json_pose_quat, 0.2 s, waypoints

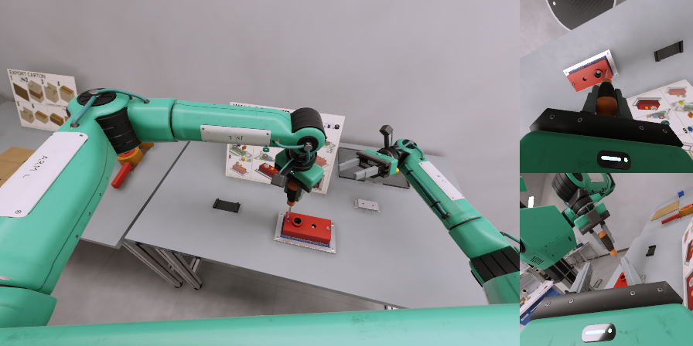R 534 -286 223, -35 94 2, 86 33 -39, 55. L 467 -110 217, 0 0 -100, 75 66 0, 29. Base. Head -2 49. Camera 135 -6 684, 66 -3 -75, -4 -100 0
{"right": {"position": [0.534, -0.286, 0.223], "rotation": [0.655, -0.506, -0.484, -0.285], "gripper": 0.055}, "left": {"position": [0.467, -0.110, 0.217], "rotation": [0.002, 0.412, 0.911, -0.001], "gripper": 0.029}, "base": [0.000, 0.000, 0.000], "head": [-0.040, 0.849]}

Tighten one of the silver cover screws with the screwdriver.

{"right": {"position": [0.533, -0.286, 0.223]}, "left": {"position": [0.467, -0.110, 0.220], "rotation": [0.002, 0.193, 0.981, 0.000], "gripper": 0.000}, "head": [-0.041, 0.849]}
